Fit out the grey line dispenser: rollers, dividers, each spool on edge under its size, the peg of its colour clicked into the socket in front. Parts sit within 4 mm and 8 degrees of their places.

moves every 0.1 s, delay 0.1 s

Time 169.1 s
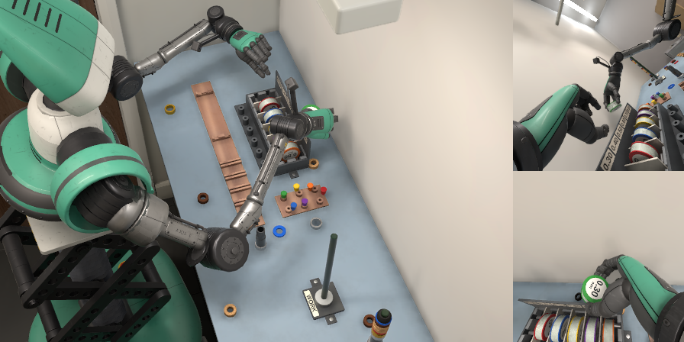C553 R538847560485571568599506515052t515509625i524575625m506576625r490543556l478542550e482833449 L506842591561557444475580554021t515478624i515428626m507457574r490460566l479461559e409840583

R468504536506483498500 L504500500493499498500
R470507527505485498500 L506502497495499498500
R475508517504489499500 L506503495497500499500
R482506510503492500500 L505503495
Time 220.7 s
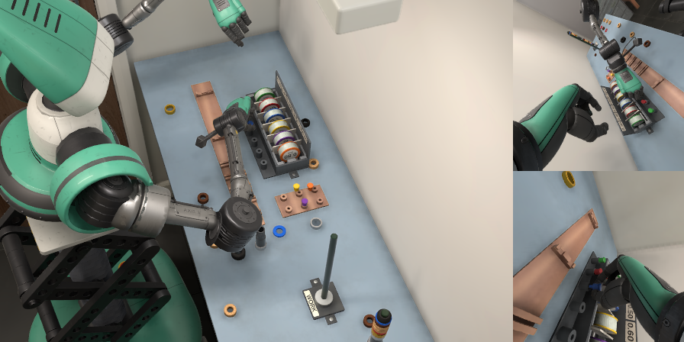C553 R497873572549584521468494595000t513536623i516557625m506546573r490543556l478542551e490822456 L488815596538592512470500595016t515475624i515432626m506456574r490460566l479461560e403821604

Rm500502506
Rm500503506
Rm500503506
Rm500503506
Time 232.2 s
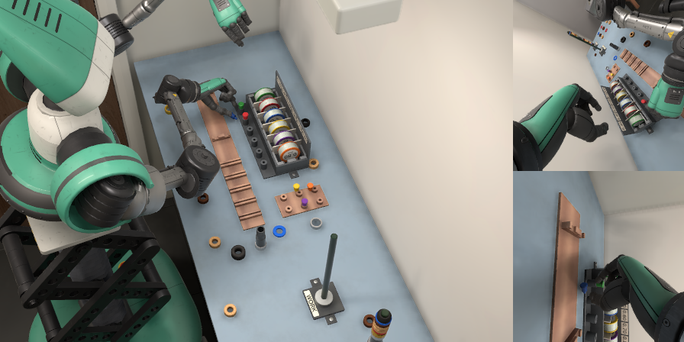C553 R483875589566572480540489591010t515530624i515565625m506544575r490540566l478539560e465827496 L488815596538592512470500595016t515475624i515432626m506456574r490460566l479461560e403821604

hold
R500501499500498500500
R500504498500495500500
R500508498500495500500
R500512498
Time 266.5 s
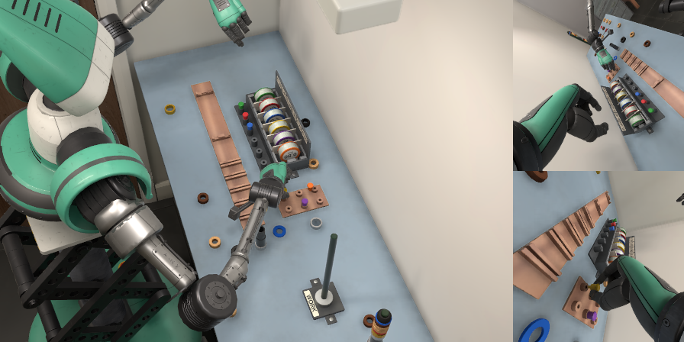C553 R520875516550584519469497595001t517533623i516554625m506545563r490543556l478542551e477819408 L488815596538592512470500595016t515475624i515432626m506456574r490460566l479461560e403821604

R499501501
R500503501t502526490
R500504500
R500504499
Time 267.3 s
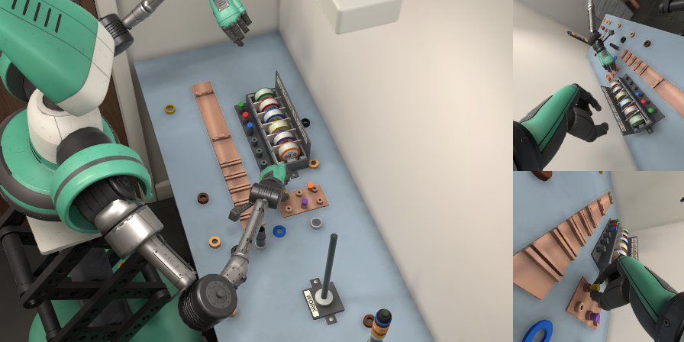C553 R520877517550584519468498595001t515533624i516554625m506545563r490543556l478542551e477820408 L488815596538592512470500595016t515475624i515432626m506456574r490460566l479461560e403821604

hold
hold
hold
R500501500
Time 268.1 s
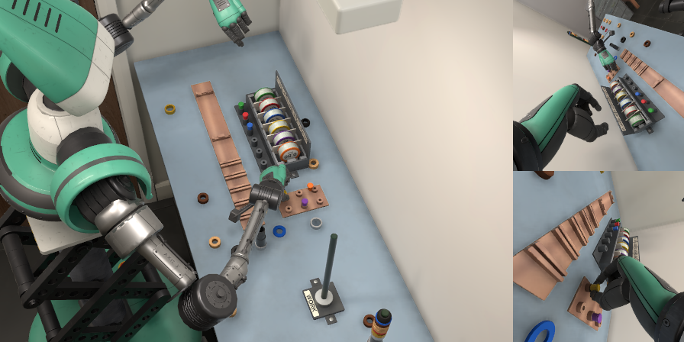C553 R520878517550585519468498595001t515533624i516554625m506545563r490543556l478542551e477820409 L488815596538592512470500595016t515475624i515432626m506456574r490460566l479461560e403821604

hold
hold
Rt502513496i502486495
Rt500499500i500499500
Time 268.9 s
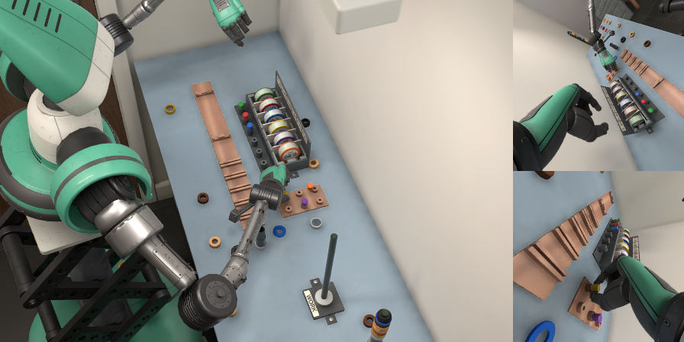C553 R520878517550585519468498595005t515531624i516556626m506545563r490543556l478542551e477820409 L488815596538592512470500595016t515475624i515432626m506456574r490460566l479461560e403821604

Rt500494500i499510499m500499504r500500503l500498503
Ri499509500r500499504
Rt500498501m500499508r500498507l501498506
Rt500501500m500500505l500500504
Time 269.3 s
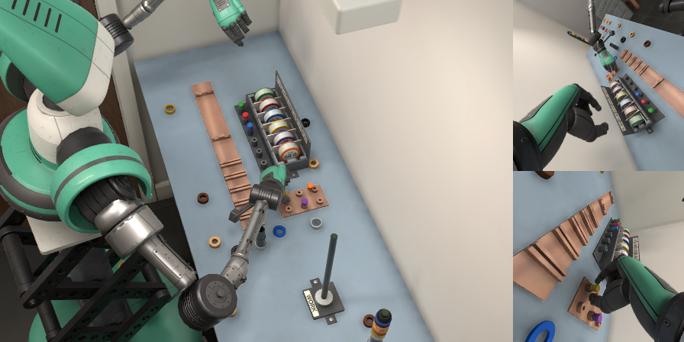C553 R520878517550585519468498595014t515525624i515565625m506544567r490542560l478540554e477820409 L488815596538592512470500595016t515475624i515432626m506456574r490460566l479461560e403821604

Rm500501504r499500504l500500502
Rm500500502r500500502l500500502
Rt500501500m500499503r500500502
Rm500500503
Rl500500501
R500499499r500499501l500500501
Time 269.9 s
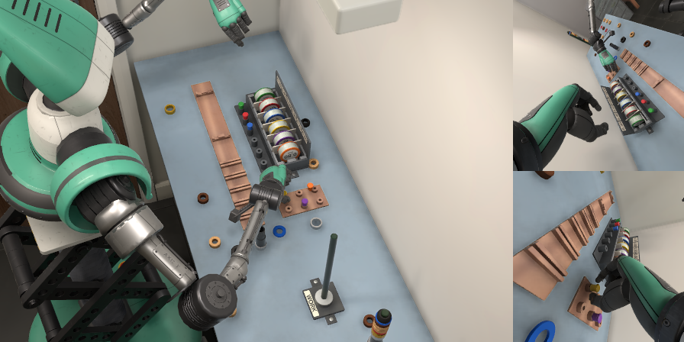C553 R520878517550585519468498595012t515528624i515566625m506543573r490541565l478540558e477820409 L488815596538592512470500595016t515475624i515432626m506456574r490460566l479461560e403821604

R499498498498501502500
R498497497497501504500l501500501
R498498499497501504500
R499499499l501499501
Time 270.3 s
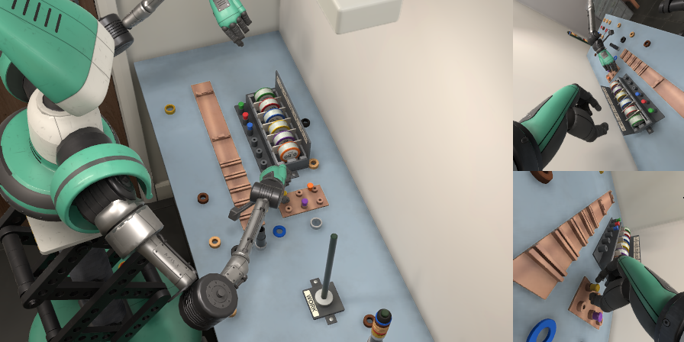C553 R519878516547587516469499595012t515528624i515566625m506544574r490540566l479540559e477819409 L488815596538592512470500595016t515475624i515432626m506456574r490460566l479461560e403821604

hold
hold
Rt500504500i500496500
hold
Rt500504500i500496500
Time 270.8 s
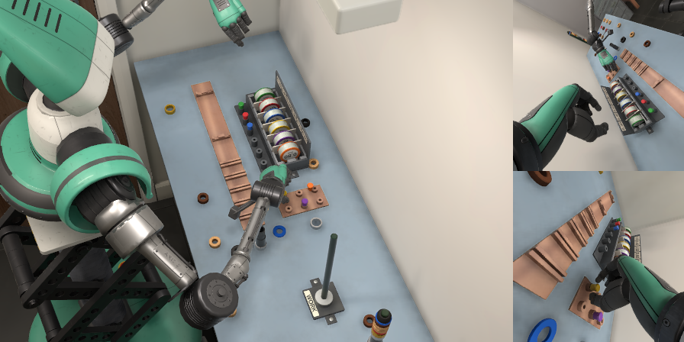C553 R519878516547587515469500595011t515528624i515566625m506544574r490540566l479539560e478819409 L488815596538592512470500595016t515475624i515432626m506456574r490460566l479461560e403821604

Rt500504500i500496500
Ri500496500
R500500500t500503500i501496500
Rt500500499i500499500
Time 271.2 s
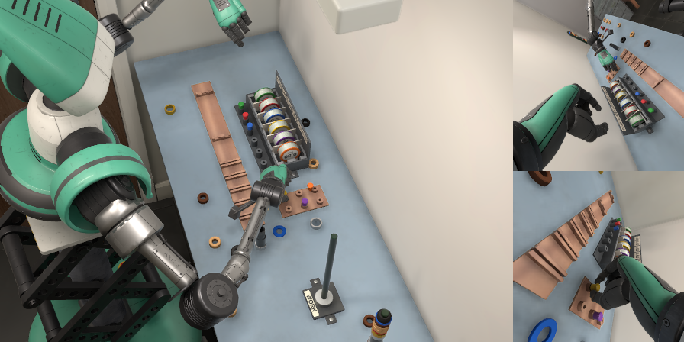C553 R519878516547587515469500595004t515533624i515561625m506544574r490540566l479539560e478819409 L488815596538592512470500595016t515475624i515432626m506456574r490460566l479461560e403821604

Rt501510497i502490497m500500499r500500499l500500499
Rt502521492i503480491m500500497r500500497l500500497
Rt503527489i505474487l501500497
Ri505476488m500500497r500500497
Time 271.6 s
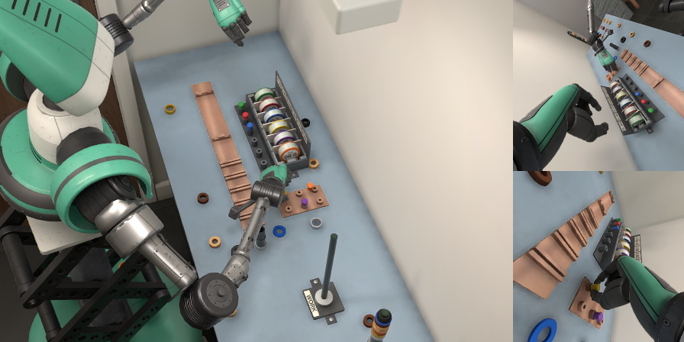C553 R519878516547587515469500595002t515535624i516558625m507544573r490540565l479539559e478819409 L488815596538592512470500595016t515475624i515432626m506456574r490460566l479461560e403821604

Rm500500497r500500497l501501497
Rt504527489m500500497
Rm500500497r500500497
Rm500500497r500500497l500500498
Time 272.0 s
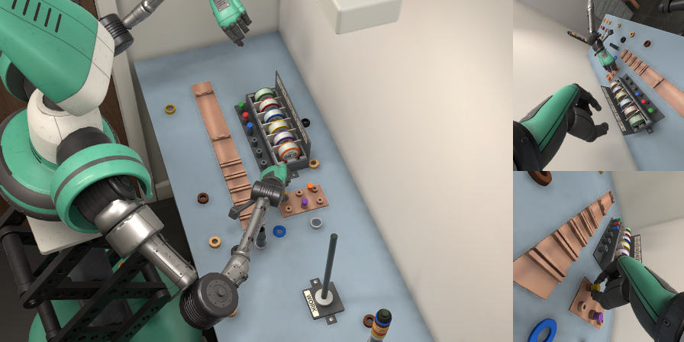C553 R519878516547587515469500595001t514535624i516557624m507544569r491540561l479540555e478819409 L488815596538592512470500595016t515475624i515432626m506456574r490460566l479461560e403821604

R500498500
R500490500t505526489m500500497r500501497l500500498
R499480501
R496474509501500500500
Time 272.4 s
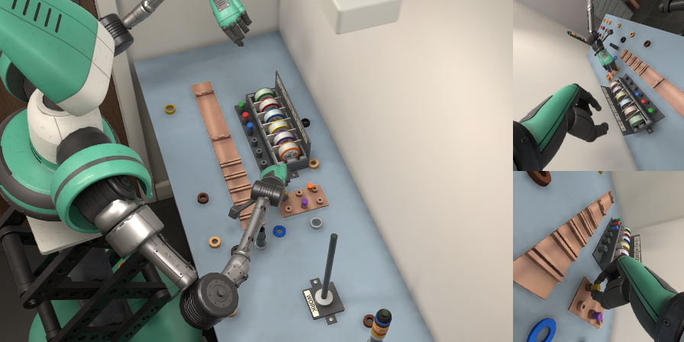C553 R519875516547587515469500595001t514535624i516557624m507544566r491540558l479540553e478818409 L488815596538592512470500595016t515475624i515432626m506456574r490460566l479461560e403821604

R492474520t506526489i505477490m500501497r499501499l500501499
R486483534
R480493546501499501500
R477499553502499501500i505477489r500502499l500501499
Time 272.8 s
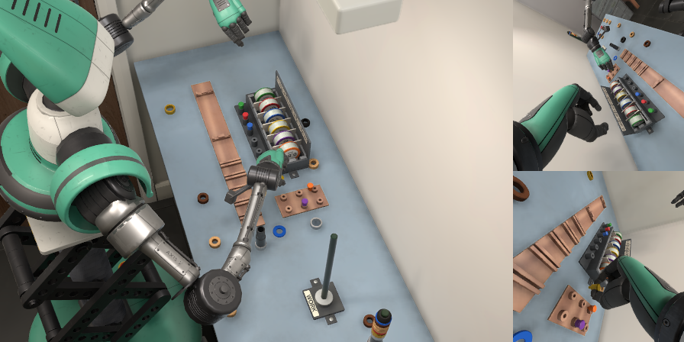C553 R516867523547587516469499595001t515535624i516557625m507545563r490541557l479541552e480820413 L488815596538592512470500595016t515475624i515432626m506456574r490460566l479461560e403821604

R477499554
R477499553502500500500
R478499552503499500500
R480501547
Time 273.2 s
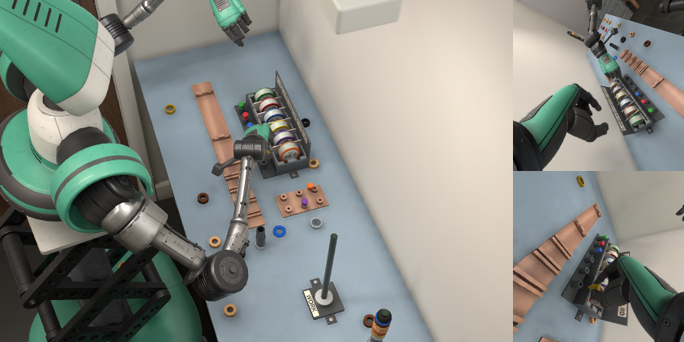C553 R507867544545587518469496595001t515535624i516557625m507545562r490543556l478542551e482829431 L488815596538592512470500595016t515475624i515432626m506456574r490460566l479461560e403821604

R483502540
R488507526501500500500
R494511513
R498510503
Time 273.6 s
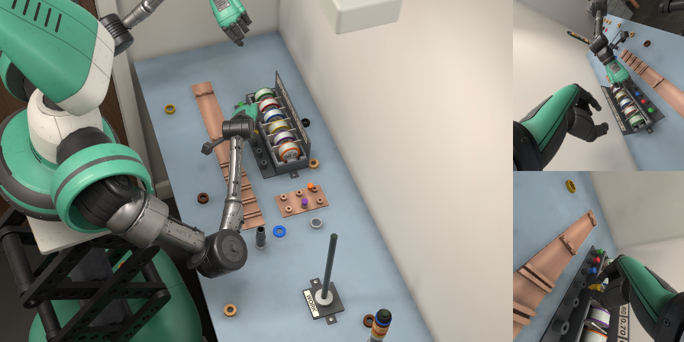C553 R500868561545587520468495594001t515535624i516557625m507545562r490543556l478542551e481834445 L488815596538592512470500595016t515475624i515432626m506456574r490460566l479461560e403821604

hold
hold
R500500500
hold
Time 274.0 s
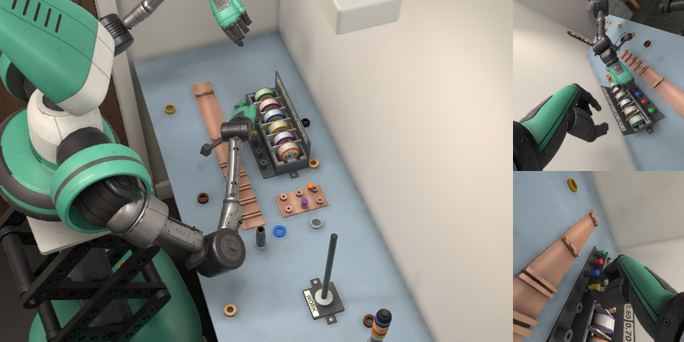C553 R500871561545587521468494594001t515535624i516557625m507545562r490543556l478542551e480835446 L488815596538592512470500595016t515475624i515432626m506456574r490460566l479461560e403821604

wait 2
R501501500497501501500
R502501500495501502500
R501503501496501502500
R501504500
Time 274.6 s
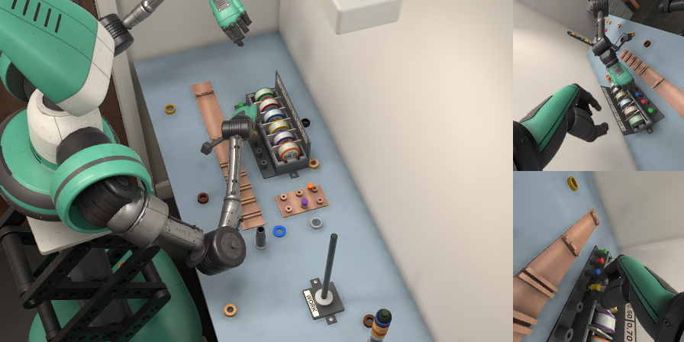C553 R500872561544588517469497595001t515535624i516557625m507545562r490543556l478542551e481835448 L488815596538592512470500595016t515475624i515432626m506456574r490460566l479461560e403821604

R500507499
R500507498
R500507499
hold
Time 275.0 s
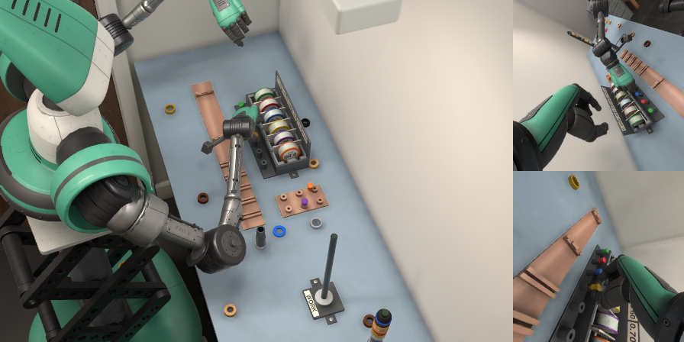C553 R500873562543589517469497595001t514535624i516557625m507545562r490543556l478542551e480835448 L488815596538592512470500595016t515475624i515432626m506456574r490460566l479461560e403821604

hold
hold
Rt507526489m499499505
Rm499500505
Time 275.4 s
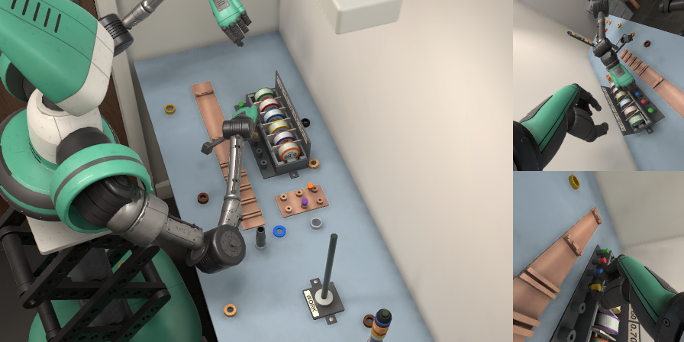C553 R500873562543588517469497595001t514536623i516558625m507545562r490543556l478542551e480835448 L488815596538592512470500595016t515475624i515432626m506456574r490460566l479461560e403821604

Rm499500506
Rm499500506
Rm499501506
Rm500501506
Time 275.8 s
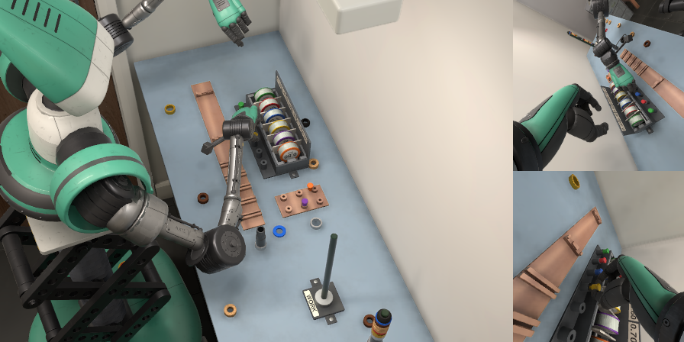C553 R500873562544588517469497595001t514536623i516558625m506545569r490543556l478542551e480835448 L488815596538592512470500595016t515475624i515432626m506456574r490460566l479461560e403821604

Rm500501506
Rm500502506
Rm500502506
Rm500502506
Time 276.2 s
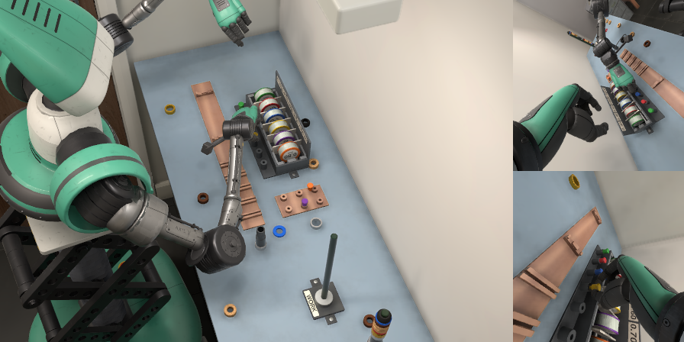C553 R500873562544588517469497595001t514536623i516558625m505546577r490543556l478542551e480835448 L488815596538592512470500595016t515475624i515432626m506456574r490460566l479461560e403821604

Rm500503506
Rm500503506
Rm500504506
Rm500495500
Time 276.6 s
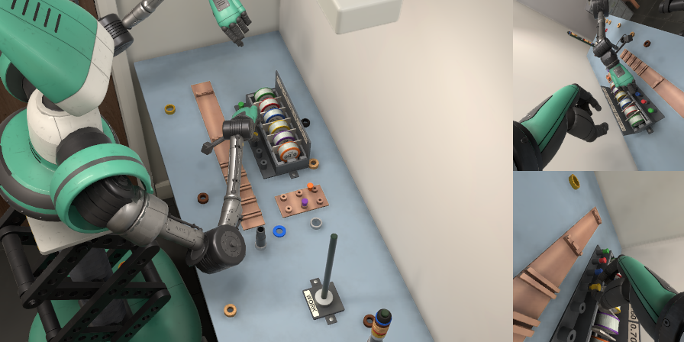C553 R500873562544588517469497595003t514536623i516558625m505549584r490543556l478542551e480835448 L488815596538592512470500595016t515475624i515432626m506456574r490460566l479461560e403821604

Rm500500504
Rm499504506
Rm499504507
Rm499505506
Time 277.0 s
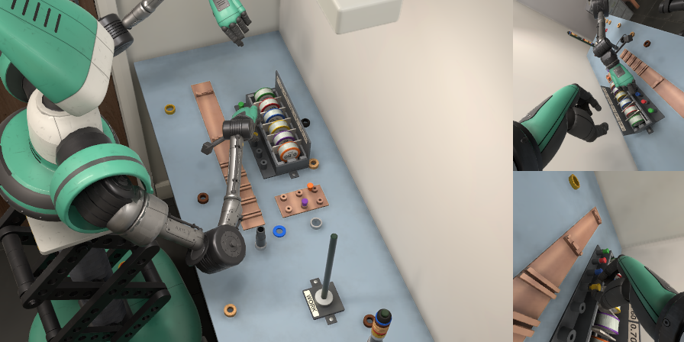C553 R500873562544588517469497595003t514536623i516558625m506549589r490543556l478542551e480835448 L488815596538592512470500595016t515475624i515432626m506456574r490460566l479461560e403821604

Rm500505506
Rm500505506
Rm500504505
hold
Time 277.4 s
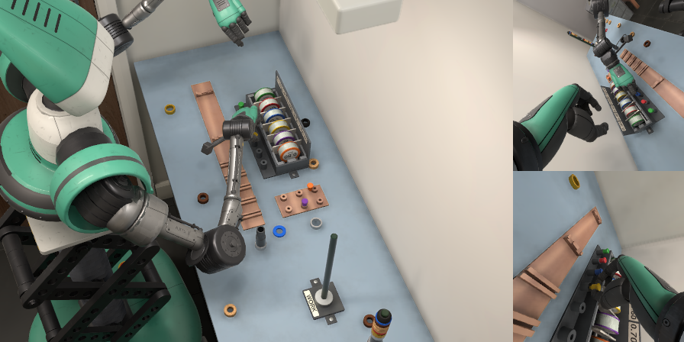C553 R500873562543588517469497595006t514536623i516558625m505555597r490543556l478542551e480835448 L488815596538592512470500595016t515475624i515432626m506456574r490460566l479461560e403821604

hold
Rm500495501
hold
Rm500495501
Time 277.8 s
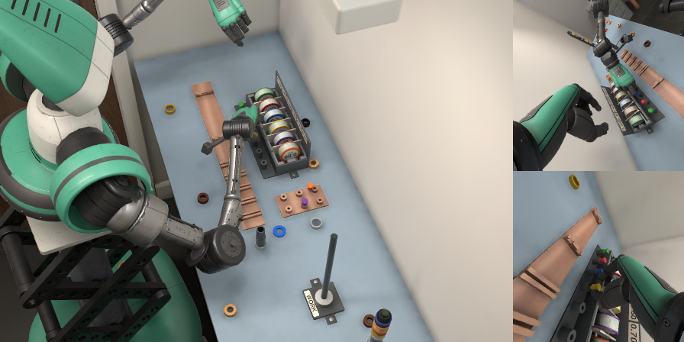C553 R500873562543588517469497595006t514536623i516558625m505556601r490543556l478542551e480835448 L488815596538592512470500595016t515475624i515432626m506456574r490460566l479461560e403821604

Rm500495501
hold
Rm500497502
Rm500499503
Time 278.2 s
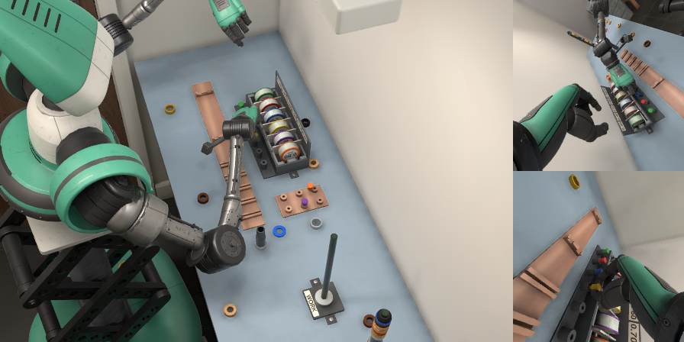C553 R500873562543588517469497595003t514536623i516558625m505550604r490543556l478542551e480835448 L488815596538592512470500595016t515475624i515432626m506456574r490460566l479461560e403821604

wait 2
Rm500500503
hold
Rm500500503
Rm500501503
Rm500501503
Rm500501503
Rm500501503
hold
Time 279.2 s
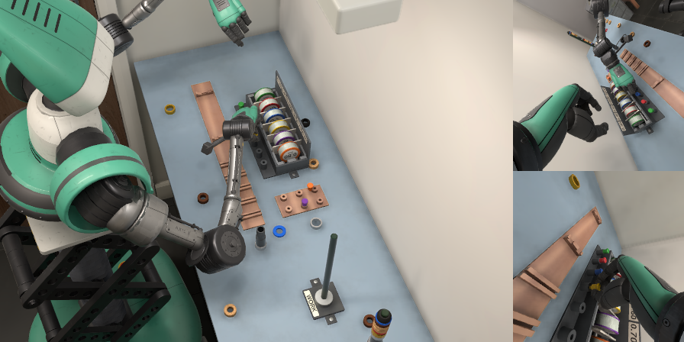C553 R500873562543588517469497595004t514536623i516558625m505551611r490543556l478542551e480835448 L488815596538592512470500595016t515475624i515432626m506456574r490460566l479461560e403821604

hold
R501509496m500503504
R501512495
R501513494m500504504
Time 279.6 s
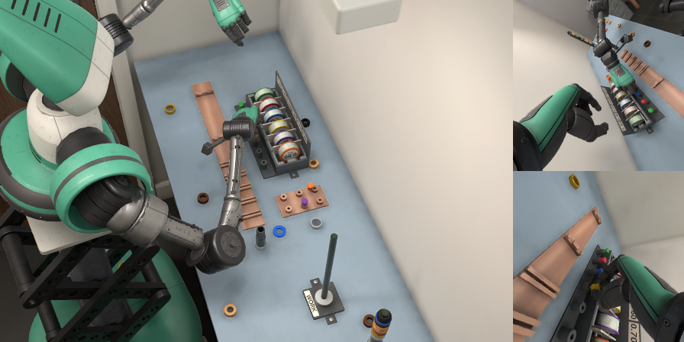C553 R500874562544588517469497595003t514536623i516558625m505551612r490543556l478542551e480835448 L488815596538592512470500595016t515475624i515432626m506456574r490460566l479461560e403821604

R500512495498500501500
Rm500504504
hold
hold
R501505498t503515494i503485494m500500501
